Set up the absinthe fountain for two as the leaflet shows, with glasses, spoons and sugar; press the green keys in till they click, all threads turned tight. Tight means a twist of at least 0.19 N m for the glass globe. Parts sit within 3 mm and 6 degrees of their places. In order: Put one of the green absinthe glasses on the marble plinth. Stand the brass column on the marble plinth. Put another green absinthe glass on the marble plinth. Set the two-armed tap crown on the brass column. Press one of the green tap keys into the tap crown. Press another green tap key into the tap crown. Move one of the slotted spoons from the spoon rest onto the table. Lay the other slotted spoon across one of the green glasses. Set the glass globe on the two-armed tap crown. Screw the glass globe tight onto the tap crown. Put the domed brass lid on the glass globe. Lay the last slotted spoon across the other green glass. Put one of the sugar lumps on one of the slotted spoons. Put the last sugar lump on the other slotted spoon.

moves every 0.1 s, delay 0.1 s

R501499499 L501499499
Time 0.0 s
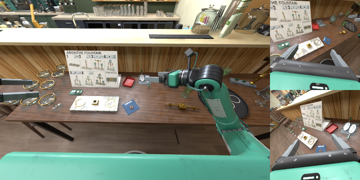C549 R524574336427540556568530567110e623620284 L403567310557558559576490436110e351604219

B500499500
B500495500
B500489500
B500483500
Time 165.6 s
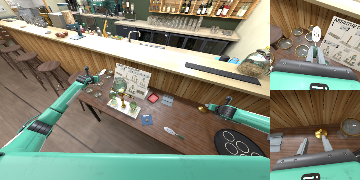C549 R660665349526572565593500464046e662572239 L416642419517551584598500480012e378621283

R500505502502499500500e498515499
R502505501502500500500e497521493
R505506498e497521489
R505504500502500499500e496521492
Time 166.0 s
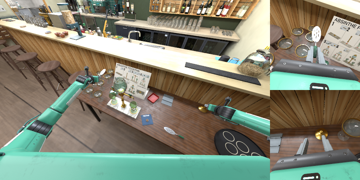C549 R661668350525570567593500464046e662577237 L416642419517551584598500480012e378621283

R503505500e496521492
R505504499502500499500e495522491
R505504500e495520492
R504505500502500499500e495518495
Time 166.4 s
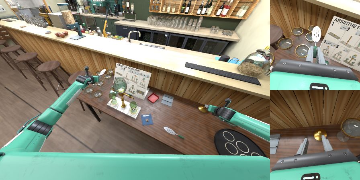C549 R663670350526568569594500465046e660585233 L416642419517551584598500480012e378621283

R504506501502500499500e494520495
R509516506504499498500e483546489
R515529511507499497500e468572487
R517535509508499497500e464568493
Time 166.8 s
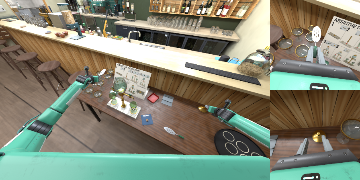C549 R666675352526565572594500466046e657597230 L416642419517551584598500480012e378621284

R513529508507499498500e470549502
R506516506e481529505
R501504503502500499500e492512504
hold
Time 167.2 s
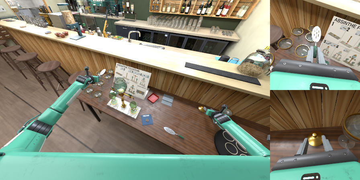C549 R672687356527558577594500467046e644618228 L416642419517551584598500480012e378621284

hold
hold
R499499499
hold
R498498500
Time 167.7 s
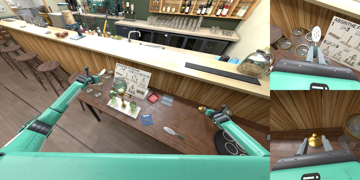C549 R672687356528557578594500467046e644619228 L416642419517551584598500480012e378621284

hold
hold
hold
Re498503502
Re491511499
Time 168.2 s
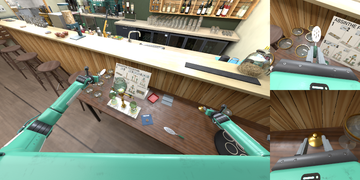C549 R672687356528557577594500466046e644619229 L416642419517551584598500480012e378621284

R499499499e485518498
Re482521498
Re481523499
Re478524500
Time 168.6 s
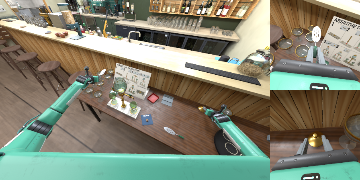C549 R672687356527557577594500466046e639625227 L416642419517551584598500480012e378621284

R499498500e475524502
Re473525504
Re470526506
Re469524508
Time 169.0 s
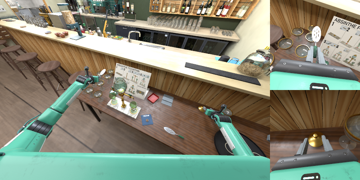C549 R672687356528557577594500466046e629635227 L416642419517551584598500480012e378621284

Re479515507
hold
hold
R501503503500500500500
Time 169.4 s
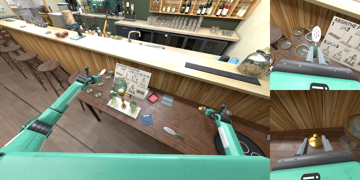C549 R672687356528557577594500466046e620642228 L416642419517551584598500480012e378621284

R503507508
R505509511
R505511513
R504512512
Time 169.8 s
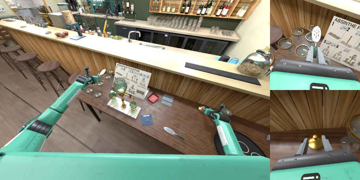C549 R673690359528557577594500466046e621641233 L416642419517551584598500480012e378621284

R503510511
R503508508
R502506506
hold
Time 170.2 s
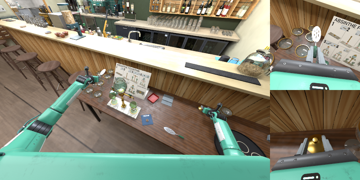C549 R675695364528557577594500466046e622640240 L416642419517551584598500480012e378621283

R500499500
hold
R500499499500500500460
R500499499500500500460
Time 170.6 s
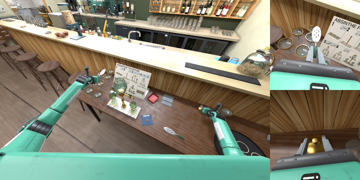C549 R676696365528557577594500466046e622640241 L416642419517551584598500480012e378621283

R500498499500500500466
hold
hold
hold
R498491499500499500500
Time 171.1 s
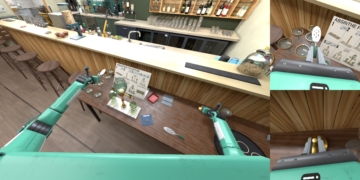C549 R676696365528557577594500466018e622640241 L416642419517551584598500480012e378621283

R494483499
R485477498500498500500
R473475497500496500500
R463475497500494500500
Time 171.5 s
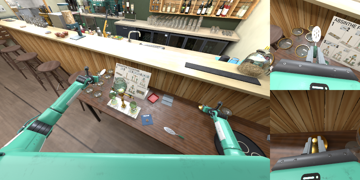C549 R672691365526558577595500468018e621641238 L416642419517551584598500480012e378621283

R455477496500492500500
R452477496501492500500
R452477496501492500500
R451477495500491500500
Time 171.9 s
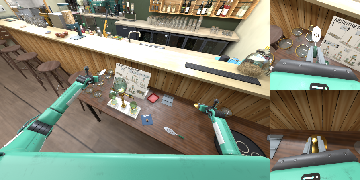C549 R655681364518558580597500478018e618643230 L416642419517551584598500480012e378621283

R450477495500491501500
R451477496500491501500
R451478496500491500500
R451477496501491500500
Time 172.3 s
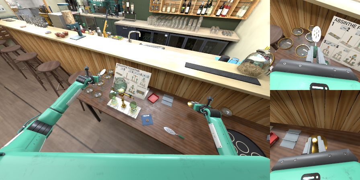C549 R633671362508558581600500491018e616645225 L416642419517551584598500480012e378621284

R451477495501490500500
R451477495500490500500
R452478495500491501500
R452477496500490501500
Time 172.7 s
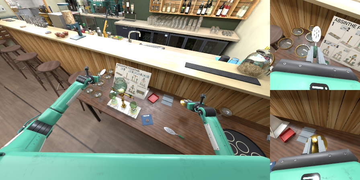C549 R611661361497558582600499505018e614646224 L416642419517551584598500480012e378621284

R452477495500490500500
R451477495500490500500
R450476495501489500500
R451476495501489500500
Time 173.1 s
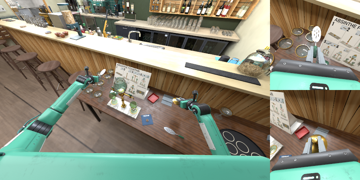C549 R590652359485558580598500519018e612647227 L416642419517551584598500481012e378621284

R453477495500490501500
R453478495500490501500
R452477495500489500500
R451477494500489500500
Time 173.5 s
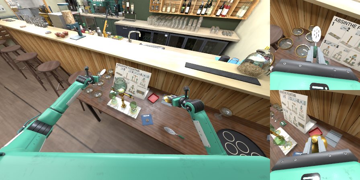C549 R569642358472557577594500534018e610648234 L416642419517551584598500481012e378621284

R451477494500489500500
R452477494500489500500
R453477494500489501500
R452477494500489501500
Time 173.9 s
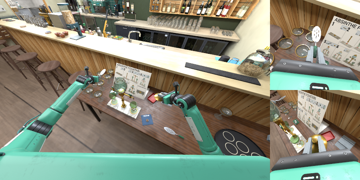C549 R547632356460558571587500549018e606649246 L416642419517551584598500481012e378621283

R451476494501489500500
R452476494501489500500
R454478494500489501500
R453477493500489501500
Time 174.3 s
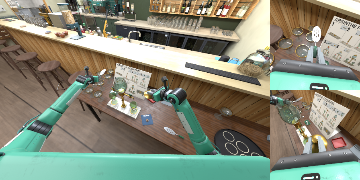C549 R526623354449558564578499562018e598649260 L416642419517551584598500481012e379621283

R453477493500489500500
R452477493500489500500e468493534
R452477493500490500500e465492532
R452476493500490501500e466490531
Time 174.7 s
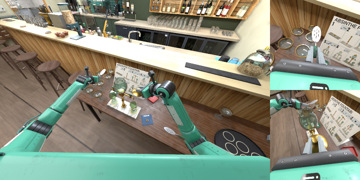C549 R505614351439558555567500574018e586646275 L416642419517551584598500481012e379621283

R454477493500490501500e468488529
R454478493501490500500e467486528
R457479494501490500500e468485525
R463481494500491501500
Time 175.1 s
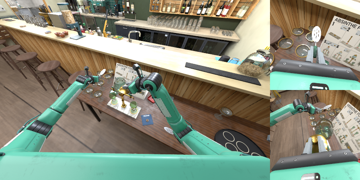C549 R483604349432558545555500583018e572641288 L416642419517551584598500481012e379621283

R471484494500494501500
R485490496500497500500
R496496498
hold
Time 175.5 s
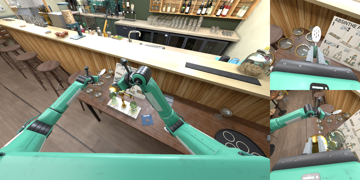C549 R470598348428558538547500588018e563636295 L416642419517551584598500481012e379621283

hold
hold
hold
R502499498
R503499498
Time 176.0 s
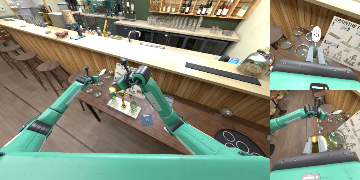C549 R470598348428558538547500588018e562636295 L416642419517551584598500480012e379621283

hold
R502499499
hold
hold
R502500507
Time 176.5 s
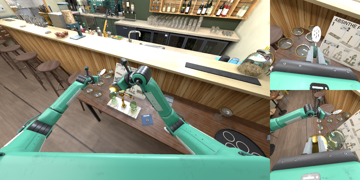C549 R471598348428558538547500588018e563636295 L416642419517551584598500480012e379621283

R503501517
R504502524
R504502528
R505502529e499493507
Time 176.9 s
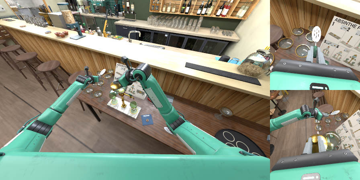C549 R471599356428558538546500589018e564634297 L416642419517551584598500481012e379621283

R505503529
R503504524
R503505520
R503504515
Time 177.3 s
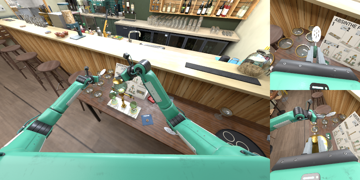C549 R473601368428558538547500589018e564631300 L416642418517551584598500480012e379621283

R503503510
R502501504
hold
hold
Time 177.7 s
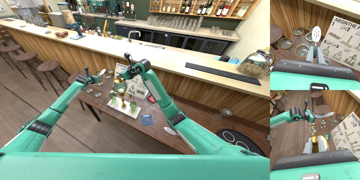C549 R473603372428558538547500588018e564630301 L416642418517551584598500480012e379621283

hold
R502499499
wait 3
R502500498
R502502498
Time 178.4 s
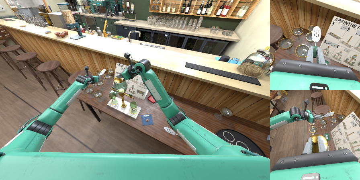C549 R473603372428558538547500588018e564630301 L416642418517551584598500480012e379621283

R501504499
R501504499
R501503499
R501501498
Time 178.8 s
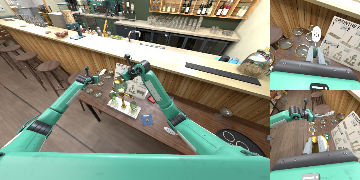C549 R473605372428558538547500588018e565631300 L416642418517551584598500480012e379621283

R501500498
R501500499
R501501499
hold
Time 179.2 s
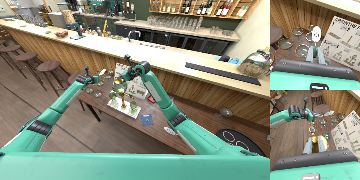C549 R473606372428558538547500588018e565631300 L416642418517551584598500480012e379621283

R502501498
hold
R501499499
hold
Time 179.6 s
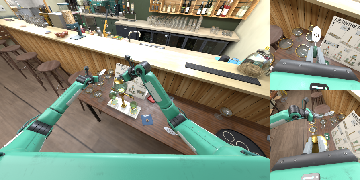C549 R473606372428557538547500588018e565632299 L416642419517551584598500480012e379621283

hold
hold
hold
hold
R501499499500500500527 L504504488
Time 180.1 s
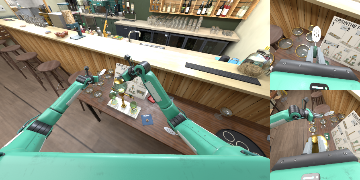C549 R473606372428558538547500588018e565631299 L416642419517551584598500480012e379621283

R502498498 L507510477500499500500
R508491495 L510514467
R516484491500500500490 L513516461
R524481487 L515517457
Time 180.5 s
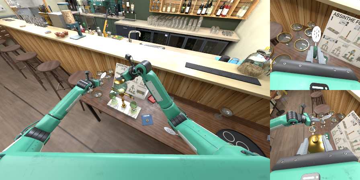C549 R476603371428558538547500588045e566631300 L419647408516551584598500481012e378625276

R531482484500499500500 L515517456500501500500
R537489481 L516517456500504501500
R541498479499498499500e527507488 L516516457500506501500e489501470
R545506477499498498500e531511482 L517516456500508500500e486496471
